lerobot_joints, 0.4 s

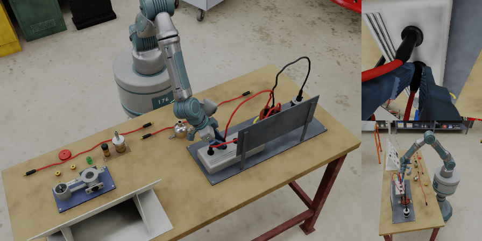R joints 13 37 107 52 40 -118, 609 -6 88, 25 46 -85, -89 46 -1, 13. Torso joints 195. Base. Camera 1316 -593 1212, -59 34 -73, 55 83 -6
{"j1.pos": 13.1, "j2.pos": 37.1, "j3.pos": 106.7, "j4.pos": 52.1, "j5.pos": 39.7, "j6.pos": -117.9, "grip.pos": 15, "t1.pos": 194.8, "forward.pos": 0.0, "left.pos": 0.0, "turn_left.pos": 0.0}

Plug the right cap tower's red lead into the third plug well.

{"j1.pos": 13.2, "j2.pos": 37.1, "j3.pos": 106.7, "j4.pos": 52.5, "j5.pos": 40.2, "j6.pos": -118.1, "grip.pos": 28, "t1.pos": 195.1, "forward.pos": 0.0, "left.pos": 0.0, "turn_left.pos": 0.0}
